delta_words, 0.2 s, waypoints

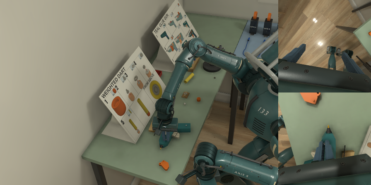R 0 1208 1053, -1 100 1, -98 -1 18, 6. L 113 1025 636, 0 100 0, -13 0 99, 110. Base. Camera 2068, -7 65 75, 99 10 0

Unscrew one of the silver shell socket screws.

R ccw 6 close 6 B500500500
